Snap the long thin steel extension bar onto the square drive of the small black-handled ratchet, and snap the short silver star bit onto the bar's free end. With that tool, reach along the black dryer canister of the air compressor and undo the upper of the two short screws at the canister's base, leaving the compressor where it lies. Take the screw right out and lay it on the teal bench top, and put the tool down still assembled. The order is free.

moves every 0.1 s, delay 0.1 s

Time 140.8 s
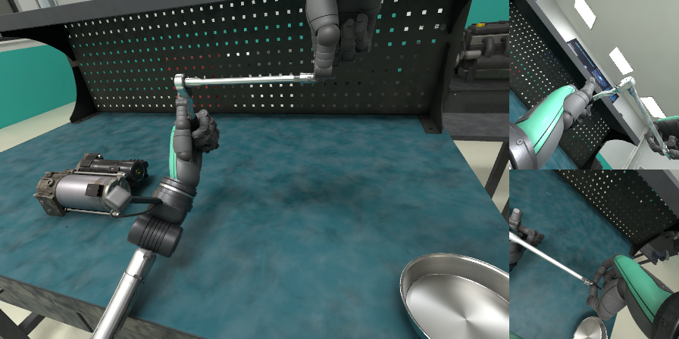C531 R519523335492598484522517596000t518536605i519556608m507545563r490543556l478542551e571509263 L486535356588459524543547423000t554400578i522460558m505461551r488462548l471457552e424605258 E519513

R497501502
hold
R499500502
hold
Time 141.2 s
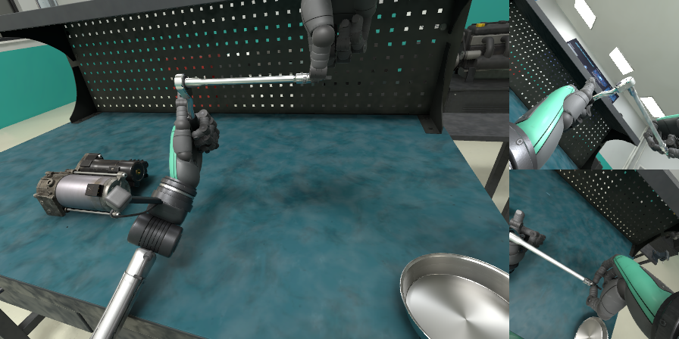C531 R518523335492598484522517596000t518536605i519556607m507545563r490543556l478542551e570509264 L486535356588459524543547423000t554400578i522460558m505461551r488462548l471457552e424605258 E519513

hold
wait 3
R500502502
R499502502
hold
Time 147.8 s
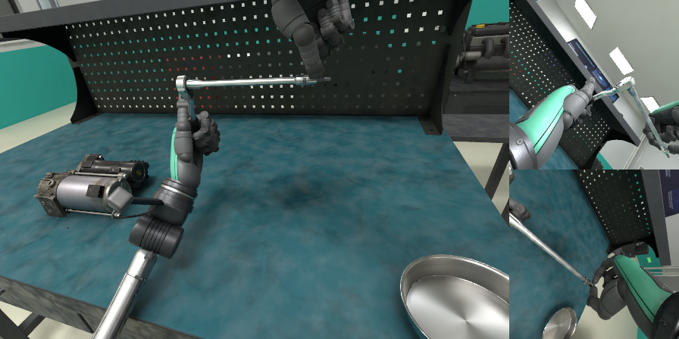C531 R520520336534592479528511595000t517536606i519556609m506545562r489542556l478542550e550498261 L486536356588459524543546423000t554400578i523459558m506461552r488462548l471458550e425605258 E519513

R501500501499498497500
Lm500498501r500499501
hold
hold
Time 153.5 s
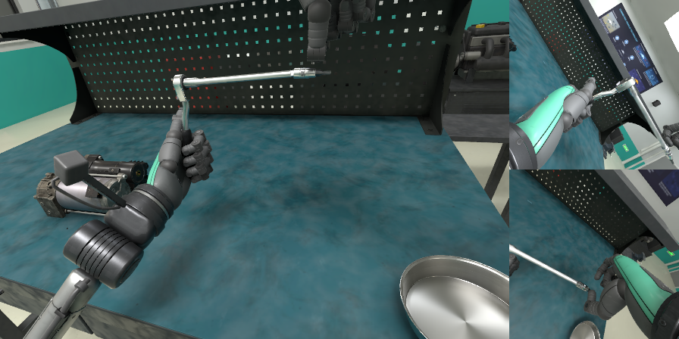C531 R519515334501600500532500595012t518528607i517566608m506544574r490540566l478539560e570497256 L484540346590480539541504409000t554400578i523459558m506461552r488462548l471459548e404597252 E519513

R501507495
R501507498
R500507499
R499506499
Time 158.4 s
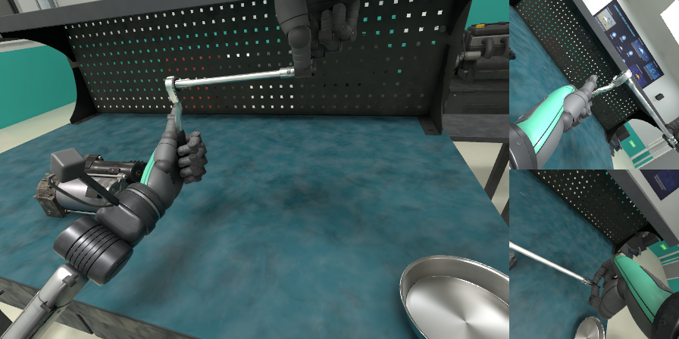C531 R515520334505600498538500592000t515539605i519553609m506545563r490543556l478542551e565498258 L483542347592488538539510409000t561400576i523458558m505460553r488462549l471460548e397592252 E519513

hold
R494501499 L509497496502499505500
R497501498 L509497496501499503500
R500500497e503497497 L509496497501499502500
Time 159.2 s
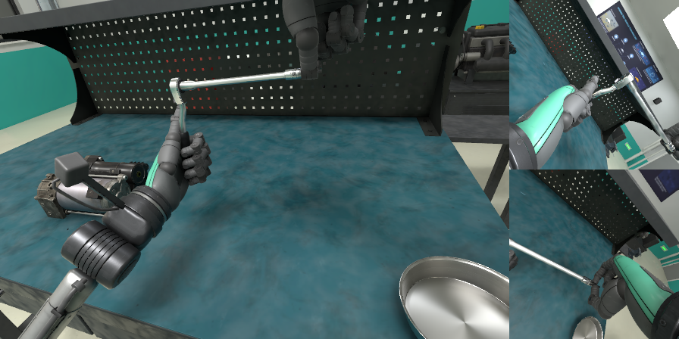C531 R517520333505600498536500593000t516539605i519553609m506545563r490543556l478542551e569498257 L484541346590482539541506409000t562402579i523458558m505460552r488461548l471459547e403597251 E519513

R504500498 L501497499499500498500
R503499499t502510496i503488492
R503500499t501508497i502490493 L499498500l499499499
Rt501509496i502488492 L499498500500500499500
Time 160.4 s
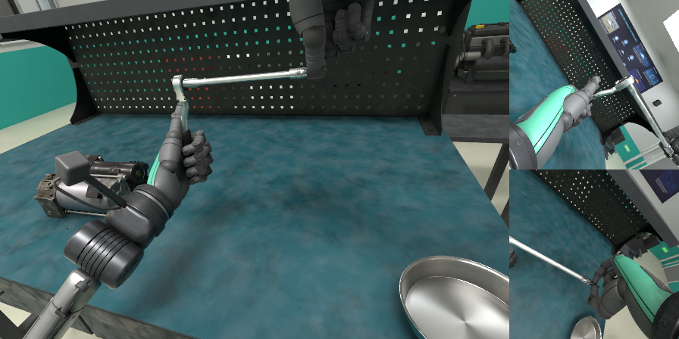C531 R518520333505600498535500594000t517537605i519554610m506545563r490543556l478542551e569498257 L484541346590481540542506409000t564404579i523458558m505461552r488461548l471460545e403596252 E519513

R504500499t501498500i500502500 L501499499
R509500498t500494500i499507499m500499502r500499501l500499501
R515499496t499486501i498514498m500499505r500499502l500500503
R520499494501500501500t499486502i498513499m500498507r500500505l500499503
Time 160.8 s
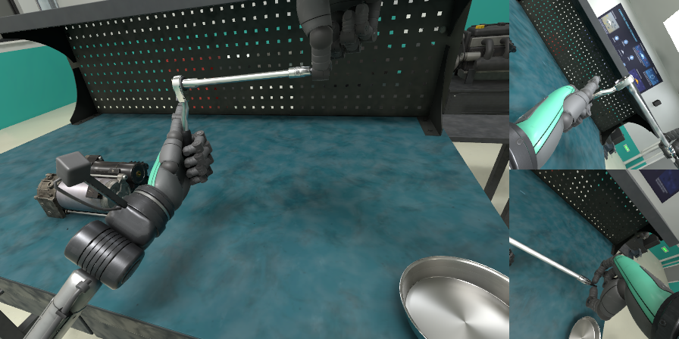C531 R521520332505600498535500594004t517533605i519559609m506544564r490542556l478541551e571498257 L485541346590481540541505409000t564404579i523458558m505461552r488462548l471460545e403596252 E519513

R522501493503498503500t500491502m500499507r500499504l501499506 Lm500497501
R523502493505496505500t500499500i499503500m500500506r500499507l501498505e534506485 L499499501500500501500
R522504492508494508500t500503500l500500503 L498500505501500504500
R520506491510493511500m500501503r500499504l500500502 L497500511502500507500
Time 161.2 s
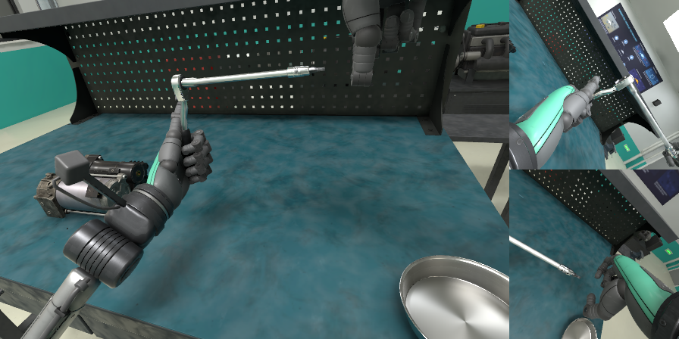C531 R531521329497600506530495595019t517523607i517570608m506543573r490541564l478539558e587501250 L484541347590482540541507409000t564404579i523458558m506461552r488462548l471460545e402595253 E519513

R520507491510492512500r500500502 L495501518503500512500i500499500m500498501r500499501l500500501
R520508491511492512500m500500501 L492502523504500515500i500499499
R519508491511492512500r500500501 L491501526505500517500
R519509491511492512500l501499501 L491502527506500518500l500499501
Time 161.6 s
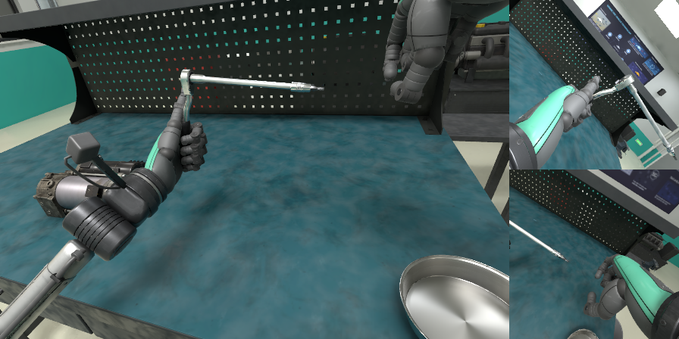C531 R538524326481596520522485596017t517524607i517570608m506544574r490540566l478540559e601510242 L482542355592496539539518410000t564404579i523459558m506461553r488462549l471460546e395587258 E519513

R520508492511492512500 L491502528506500518500i500497498m499496500r500498497l500499498
R519508492511491512500e526527465 L491502528505500517500
R518508492510492512500e521524465 L491501527505499517500
R517508492509493511500e517522466 L492501527505499518500
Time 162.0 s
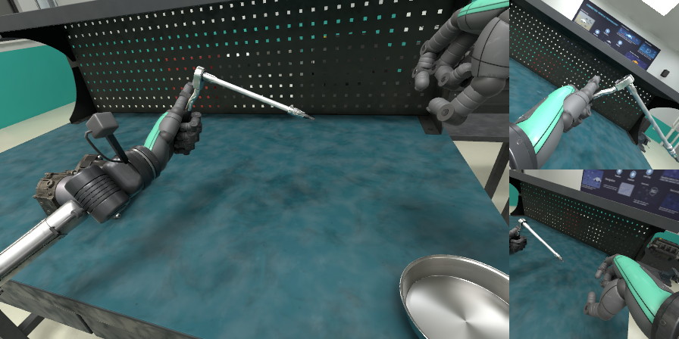C531 R546528323461587531513471595017t517525607i517570608m506544574r490540566l479539560e615522228 L478544367590517539531536412000t564404579i523458558m505461552r488462548l471460545e387571267 E519513

R513505494507494508500 L492501526505500518500
R508503496505496505500 L492500524505500518500
R503502498 L492497519505499518500
R501500500501500501500 L494493514504499518500
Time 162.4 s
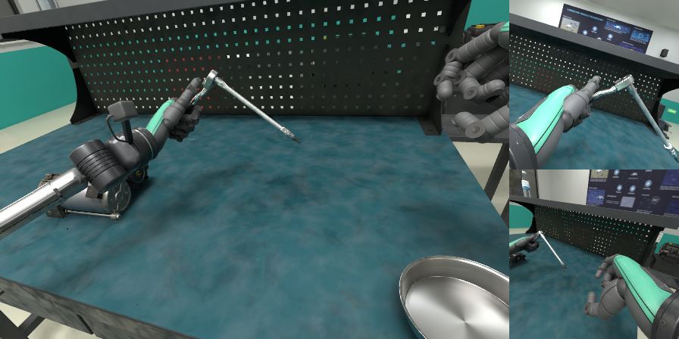C531 R550530322450579536510464593017t517525607i517570608m506544574r490540566l479539560e620529217 L474546379582538542520550416000t564404579i523458558m505461552r488462547l471460545e386557274 E519513

R500499500 L495489508504500518500
L496486504504500518500
L497485502504500518500
L498485502503500518500
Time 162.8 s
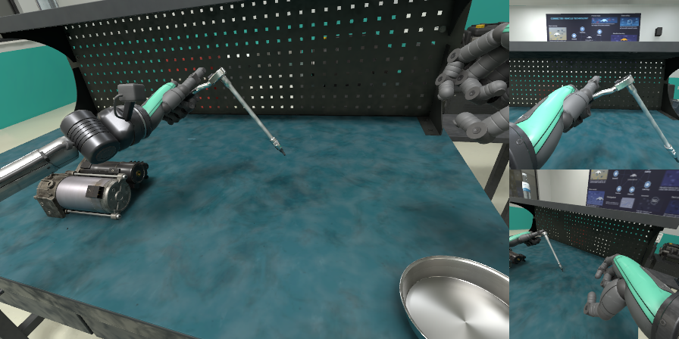C531 R550530322450578537510463592017t517525607i517570608m506544574r490540566l479539560e620530216 L472543383569556545505558419000t564404579i523458558m505461552r488462547l471460545e386547277 E519513

L498486502503500518500
L497486503504500518500
L497486503504500518500
L497486503503500518500
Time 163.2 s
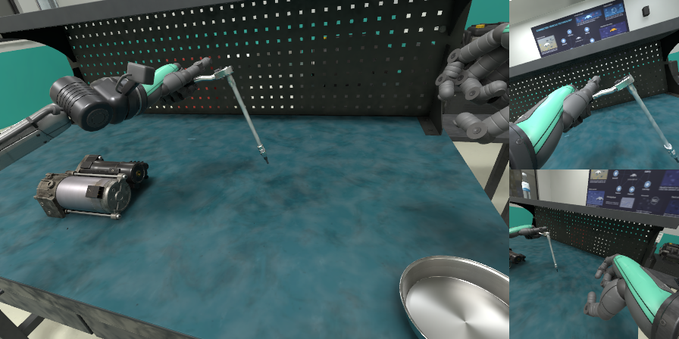C531 R550530322450578537510463592017t517525607i517570608m506544574r490540566l479539560e620530216 L470538384552570549488562422000t564404579i523458558m505461552r488462547l471460545e388544280 E519513

L496486502503500518500
L494486502504500518500
L491485503504500518500
L488484503503500518500
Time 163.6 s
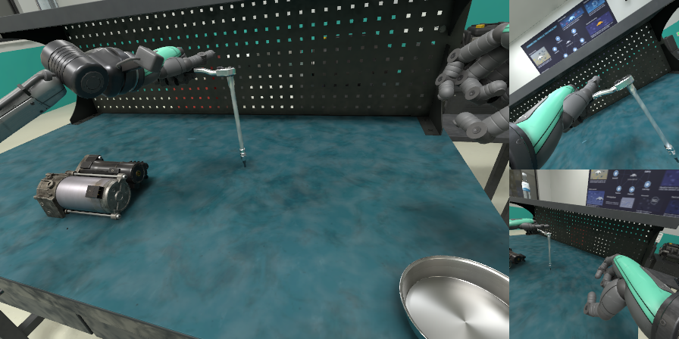C531 R550530322450578537510463592017t517525607i517570608m506544574r490540566l479539560e620530216 L466532386531579553471560426000t564404579i523458558m505461552r488462547l471460545e391541284 E519513

L487484502503500518500
L486484502504500518500
L485484503504500518500
L485484503504500518500
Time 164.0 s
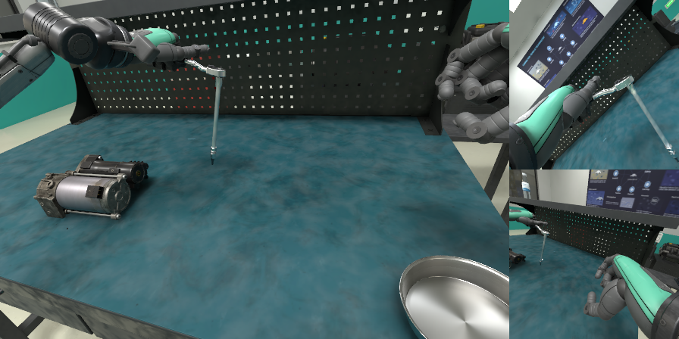C531 R550530322450578537510463592017t517525607i517570608m506544574r490540566l479539560e620530216 L460526388508582557455554429000t564404579i523458558m505461552r488462547l471460545e393538287 E519513

L486486503503500517500
L487488503503500517500
L489493504504500518500e503492502
L490497505504499518500
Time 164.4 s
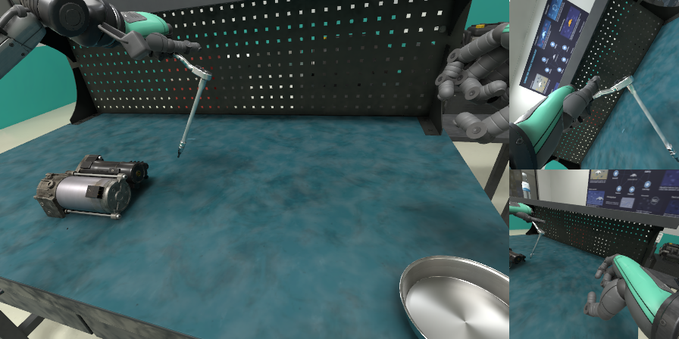C531 R550530322450578537510463592017t517525607i517570608m506544574r490540566l479539560e620530216 L453521389487578561441544432000t564404579i523458558m505461552r488462547l471460545e396535289 E519513

L491502505503499518500
L492505505503500518500
L492506506504500518500
L493507506504500518500
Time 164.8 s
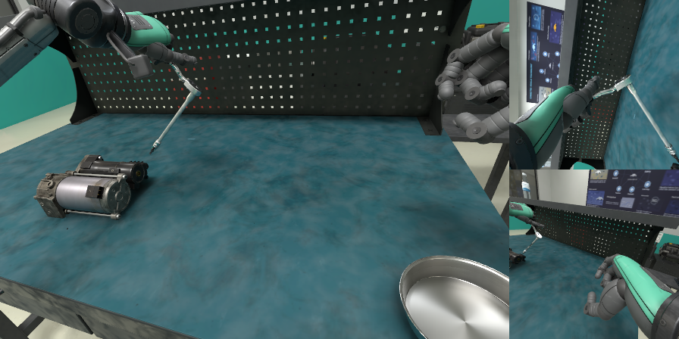C531 R550530322450578537510463592017t517525607i517570608m506544574r490540566l479539560e620530216 L447522393463566566431528434000t564404579i523458558m505461552r488462547l471460545e397533290 E519513

L494508506502501517500
L495510505500501516500
L497514505498502515500
L499518505496503514500
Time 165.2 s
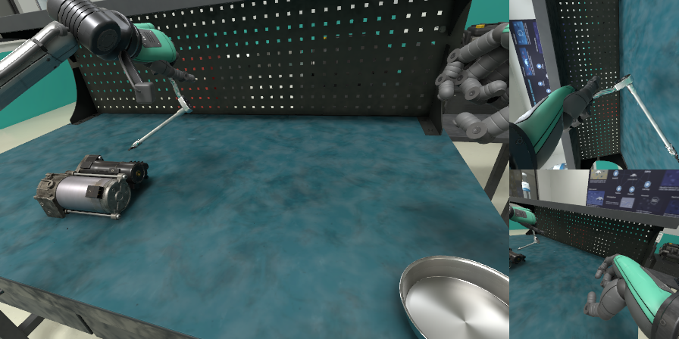C531 R550530322450578537510463592017t517525607i517570608m506544574r490540566l479539560e620530216 L445526395451555567425513435000t564404579i523458558m505461552r488462547l471460545e398534290 E519513

L500520505494503513500
L501521505492503513500
L501522505492504513500
L501521505493504513500e508498506
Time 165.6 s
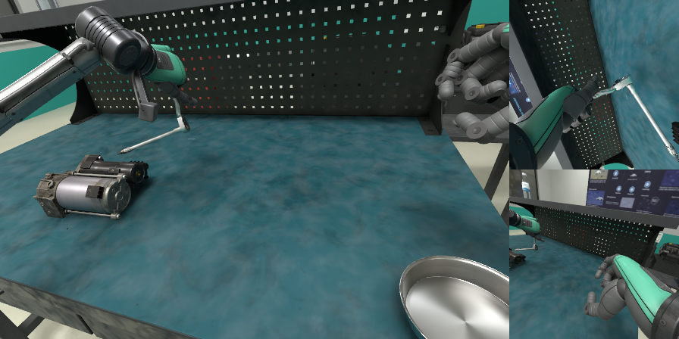C531 R550530322450579537510463592017t517525607i517570608m506544574r490540566l479539560e620530216 L444535398443550565422490438000t564404579i523458558m505461552r488462547l471460545e401534293 E519513

L501522505492503513500e509497506
L501521505492503512500
L501520505493503512500
L500518504494503511500
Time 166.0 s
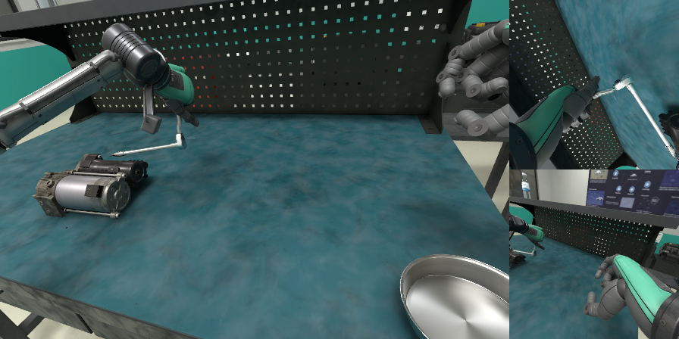C531 R550529321450578537510463592017t517525607i517570608m506544574r490540566l479539560e620530216 L444545400436545562423466446000t564404579i523458558m505461552r488462547l471460545e406534296 E519513

L501513503495503508500i500499500m500498501r499499501l500500501
L501509501496502505500
L500504500
L500500500499500501500l500499501
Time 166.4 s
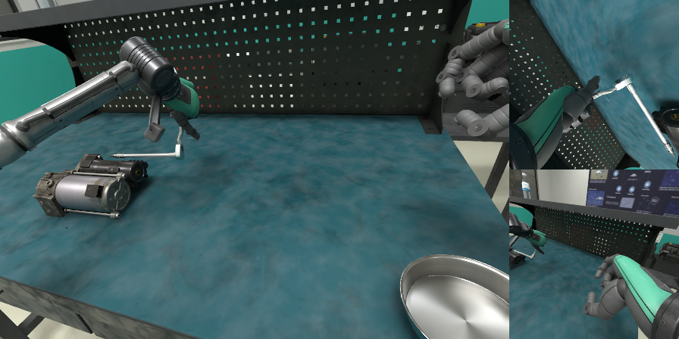C531 R550529321450578537510463592017t517525607i517570608m506544574r490540566l479539560e620530216 L444550401434543562425457450000t564404579i523459559m506461553r488462549l471460546e408534297 E519513

L500498499r500498500
Li500497497m500496500r500498497l500499498
Ll499498497
hold
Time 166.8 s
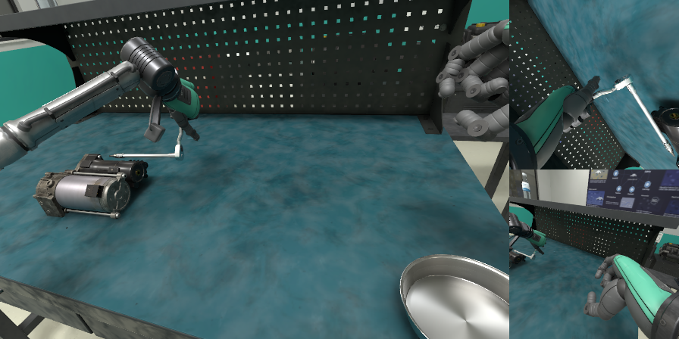C531 R550529321450578537510463592017t517525607i517570608m506544574r490540566l479539560e620530216 L444550401434542562425456450000t564404579i523458559m506461553r488462548l471460546e408534297 E519513

hold
L499500499l500499499
L498501498500501501500
L497502496501502502500
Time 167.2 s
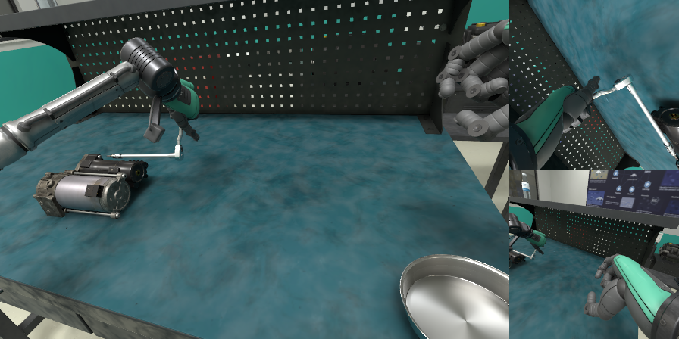C531 R550529321450578537510463592017t517525607i517570608m506544574r490540566l479539560e620530216 L444550401434542562425456450000t564404579i523458558m506461553r488462548l471460545e408534297 E519513

L497502495501502503500
L497502496
L497501498500500501500
L499500499500500501500
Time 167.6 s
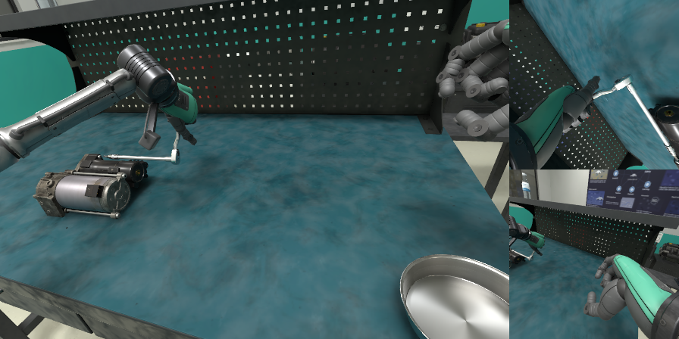C531 R550529321450578537510463592017t517525607i517570608m506544574r490540566l479539560e620530216 L443551400434539564426454451000t564404579i523458558m506461553r488462547l471460545e406535296 E519513

hold
hold
L500499499
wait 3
L500500500
L499501502
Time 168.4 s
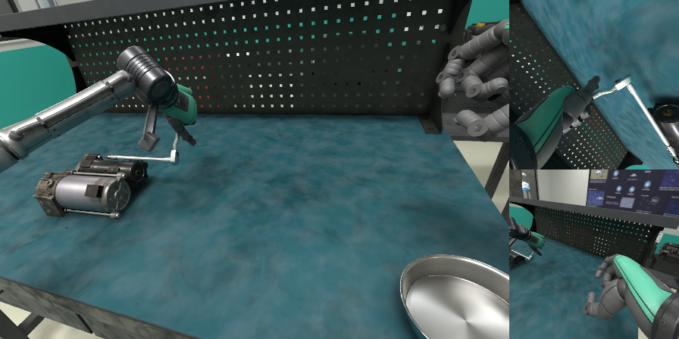C531 R550529321450578537510463592017t517525607i517570608m506544574r490540566l479539560e620530216 L443551400434539564426454451000t564404579i523458558m506461553r488462547l471460545e405535296 E519513

L499501503
L499501503
L499501503
L499501502
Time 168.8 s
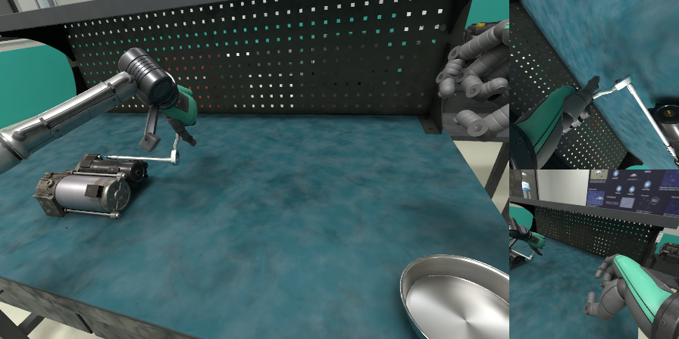C531 R550529321450578537510463592017t517525607i517570608m506544574r490540566l479539560e620530216 L442552401434539564426454451000t564404579i523458558m506461553r488462547l471460545e406536296 E519513

L500500501l500499499
hold
hold
hold
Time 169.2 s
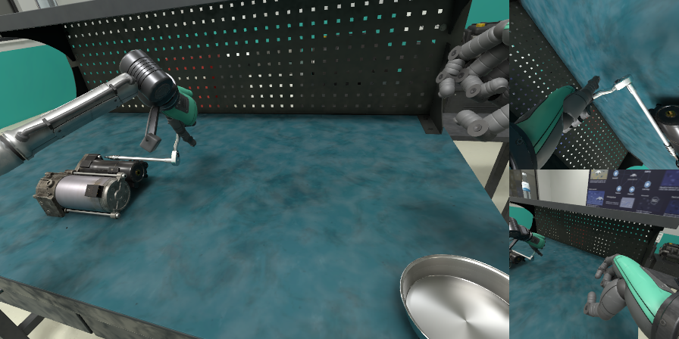C531 R550529321450578537510463592017t517525607i517570608m506544574r490540566l479539560e620530216 L442553402434539564426454451000t564404579i523458558m506461553r488462547l471460544e407536296 E519513

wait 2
L498500502
L496500503
L495500502
L495499501
L496499501
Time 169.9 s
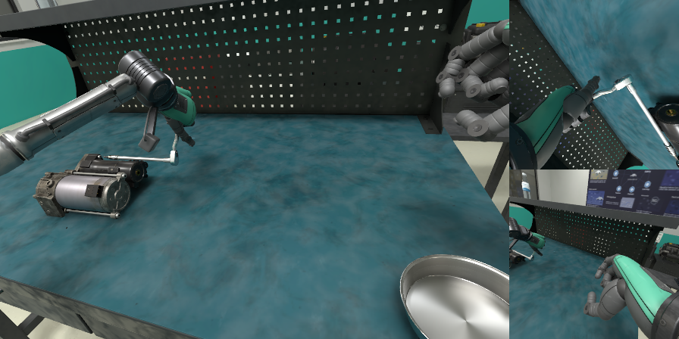C531 R550529321450578537510463592017t517525607i517570608m506544574r490540566l479539560e620530216 L441553403434539564426454451000t564404579i523458558m506461553r488462547l471460544e406536296 E519513

L496498501
L496498500
L497499500
L498499500
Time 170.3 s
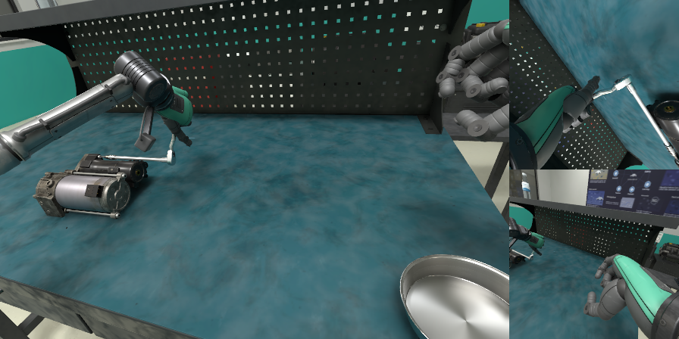C531 R550529321450578537510463592017t517525607i517570608m506544574r490540566l479539560e620530216 L439553404434539564426454451000t564404579i523458558m506461553r488462547l471460544e406536296 E519513

L498499500
hold
L498499499
L498499500
L497499500
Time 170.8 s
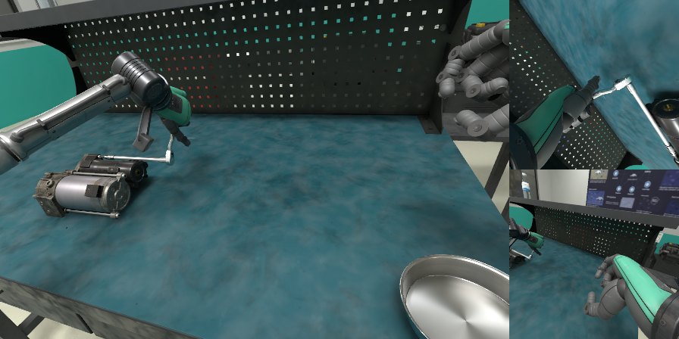C531 R550529321450578537510463592017t517525607i517570608m506544574r490540566l479539560e620530216 L438553404434539564426454451000t564404579i523458558m506461553r488462547l471460544e406536296 E519513

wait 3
L498500499
L499500499
L499500499
L500500499
hold
L499500499
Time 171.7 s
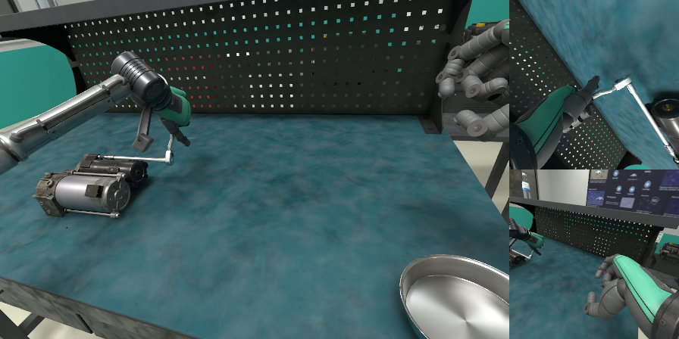C531 R550529321450578537510463592017t517525607i517570608m506544574r490540566l479539560e620530216 L438553404434539564426454451000t564404579i523458558m506461553r488462547l471460544e405536296 E519513

hold
L498499500
L497499500
L497499501
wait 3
L499500499
L500500499
L501499499
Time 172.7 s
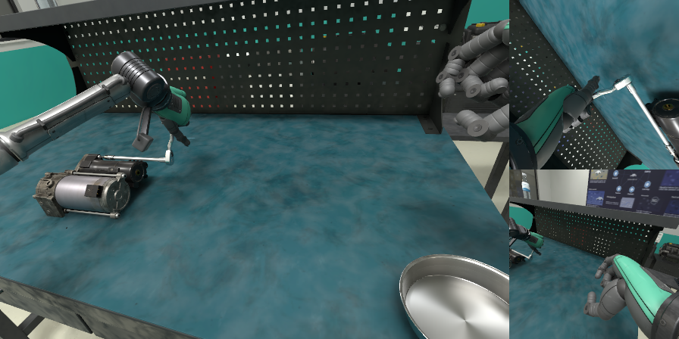C531 R550529321450578537510463592017t517525607i517570608m506544574r490540566l479539560e620530216 L438553404434539564426454451000t564404579i523458558m506461553r488462547l471460544e406536296 E519513

L502499499
L502499499
hold
hold
Li500498498
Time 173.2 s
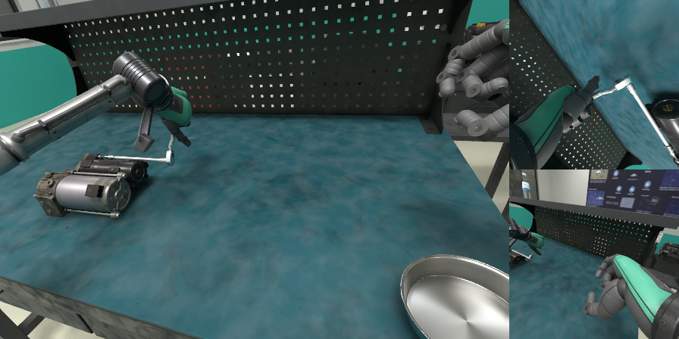C531 R550529321450579537510463592017t517525607i517570608m506544574r490540566l479539560e620530216 L439553404434539564426454451000t564404579i523458558m506461553r488462547l471460544e406536296 E519513

R500500499 Li500499500m499498501r500499501l500500502
L502498499i500499499
L502498499
Ll500499501
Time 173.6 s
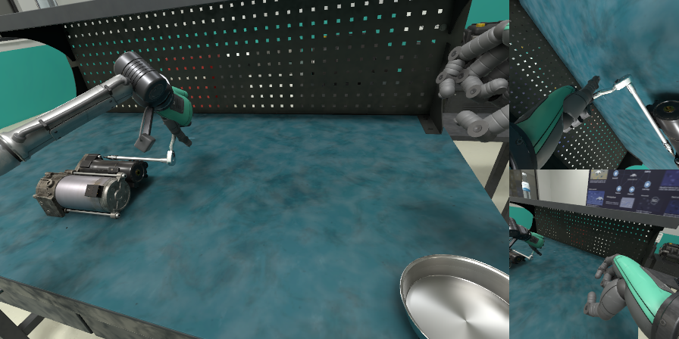C531 R550530321450578537510463592017t517525607i517570608m506544574r490540566l479539560e620530216 L439553403434539564426454451000t564404579i523458559m505461553r488462549l471460546e406536296 E519513

Li500497497m500496499r499498497l500498497
L500499499
hold
hold
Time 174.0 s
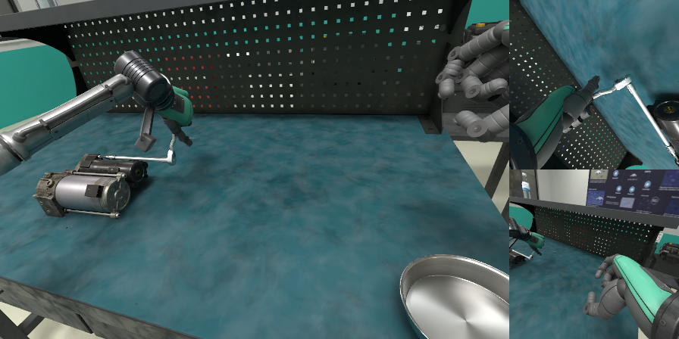C531 R550530321450578537510463592017t517525607i517570608m506544574r490540566l479539560e620530216 L439553403434539564426454451000t564404579i523458558m506461552r488462547l471460544e406536296 E519513

L500498498
hold
L499497497
L499497497
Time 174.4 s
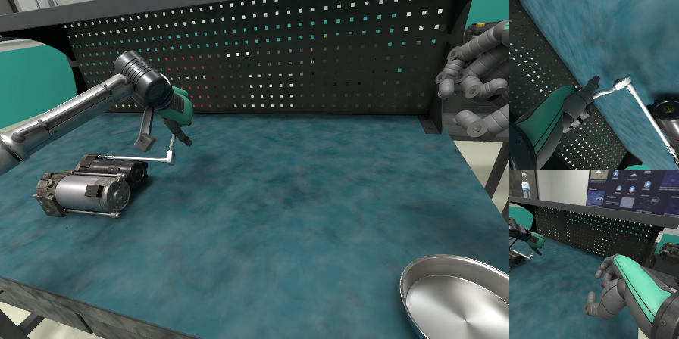C531 R550530321450578537510463592017t517525607i517570608m506544574r490540566l479539560e620530216 L439553403434539564426454451000t564404579i523458558m506461552r488462547l471460544e406536296 E519513

L499497497
hold
L500499498
hold
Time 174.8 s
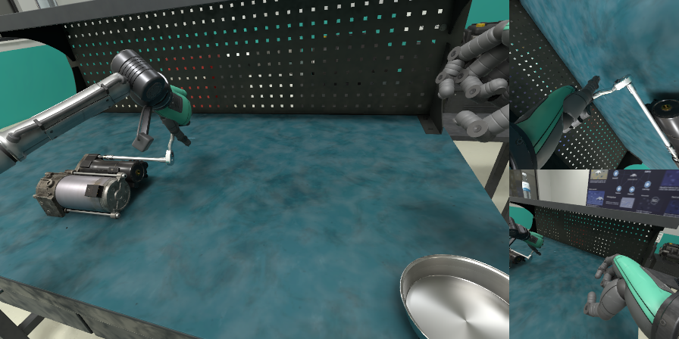C531 R550530321450578537510463592017t517525607i517570608m506544574r490540566l479539560e620530216 L439552402434539564426454451000t564404579i523458558m506461552r488462547l471460544e405536295 E519513

hold
hold
L500498499
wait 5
L499499500
L498500500
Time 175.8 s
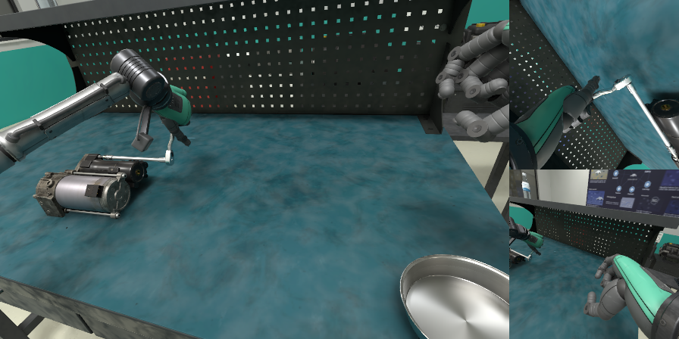C531 R550530321450578537510463592017t517525607i517570608m506544574r490540566l479539560e620530216 L439552402434539564426454451000t564404579i523458558m506461552r488462547l471460544e405536295 E519513

hold
L500499499
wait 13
L500499500
L501500501
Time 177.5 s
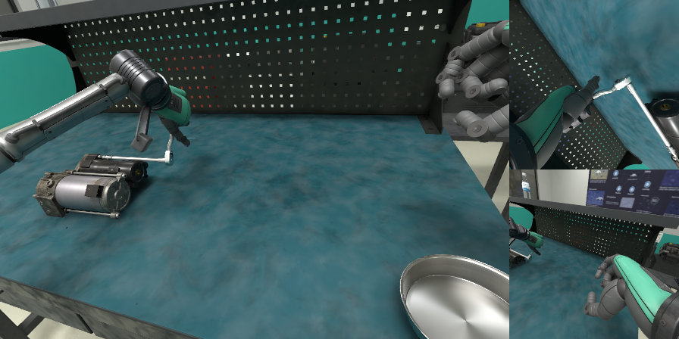C531 R550530321450578537510463592017t517525607i517570608m506544574r490540566l479539560e620530216 L438552402434539564426454451000t564404579i523458558m506461552r488462547l471460544e405536295 E519513

L501500501
L501500501
L501500502
L502500502
